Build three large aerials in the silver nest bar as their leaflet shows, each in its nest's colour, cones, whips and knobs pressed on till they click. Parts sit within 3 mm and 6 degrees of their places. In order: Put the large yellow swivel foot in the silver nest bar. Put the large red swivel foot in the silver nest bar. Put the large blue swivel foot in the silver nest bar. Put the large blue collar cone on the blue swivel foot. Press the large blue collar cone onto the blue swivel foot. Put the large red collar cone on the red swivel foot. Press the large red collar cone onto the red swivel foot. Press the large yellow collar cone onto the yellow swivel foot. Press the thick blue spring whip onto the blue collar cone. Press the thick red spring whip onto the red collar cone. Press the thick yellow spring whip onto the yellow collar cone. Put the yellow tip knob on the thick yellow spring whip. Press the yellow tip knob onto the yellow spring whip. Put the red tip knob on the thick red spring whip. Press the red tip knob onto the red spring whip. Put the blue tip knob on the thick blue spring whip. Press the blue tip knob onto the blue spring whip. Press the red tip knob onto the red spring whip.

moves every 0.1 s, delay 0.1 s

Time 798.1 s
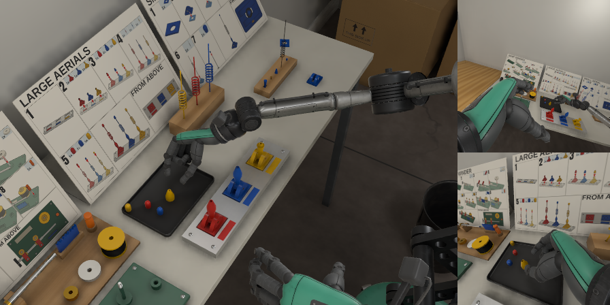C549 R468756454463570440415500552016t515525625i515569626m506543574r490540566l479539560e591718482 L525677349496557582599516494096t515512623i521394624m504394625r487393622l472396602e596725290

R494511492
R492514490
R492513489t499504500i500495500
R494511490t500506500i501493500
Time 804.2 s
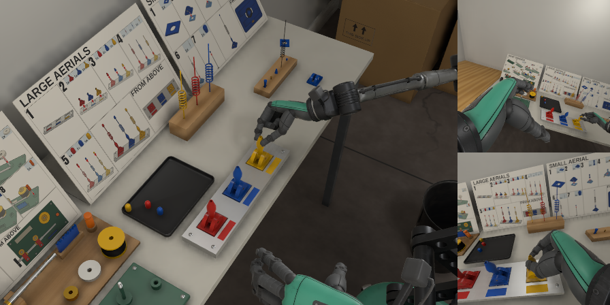C549 R519747475442569457438497578001t518535624i517557625m506545563r490543556l478542551e643719502 L525677349496557582599516494096t515512623i521394624m504394625r487393622l472396602e596725290

R499504499
R499500499e498496503
R499497500
R500496500
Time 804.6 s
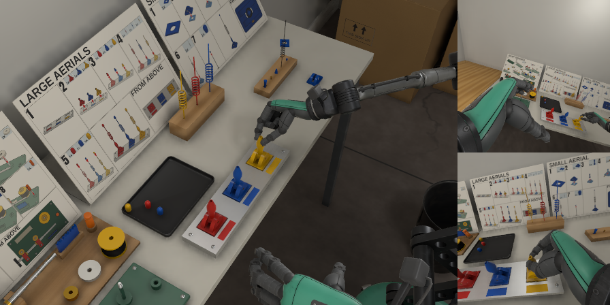C549 R519746475443570457438498578000t516536624i516556625m506545563r490543556l478542551e642718503 L525677349496557582599516494096t515512623i521394624m504394625r487393622l472396602e596725290

hold
hold
hold
hold
R500501500t502518493i503481492
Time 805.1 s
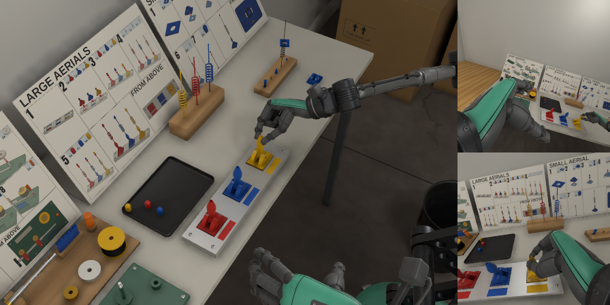C549 R519746475443570457438498578000t515536624i516556626m506545563r490543556l478542551e642718504 L525677349496557582599516494096t515512623i521394624m504394625r487393622l472396602e596725290

R500503500t499500500i500499500
Rt500499500i500501500
Rt500499500i500501500
Rt500499499i500502499
